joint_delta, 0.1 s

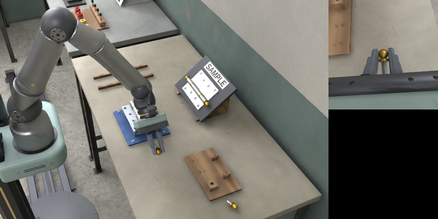R joints 31 24 17 124 103 -50 135, 436 -271 58, 1 -69 -72, -100 -2 0, 19. Torso joints 467. Base. Camera 133 -1073 1037, 28 68 -68, 93 -37 1

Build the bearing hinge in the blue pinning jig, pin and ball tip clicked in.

R496498502503504497503481 B500500500
